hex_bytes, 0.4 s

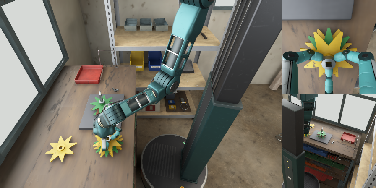R -154 668 404, 0 100 -1, 87 0 -50, 28, tips 0 -24 135, 19 11 135, -19 11 136. Base. Camera 1518, 0 67 74, 100 0 0

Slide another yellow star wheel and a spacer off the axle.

7FC8016D0800800800C438007AB81285D8358297A283682A800800800
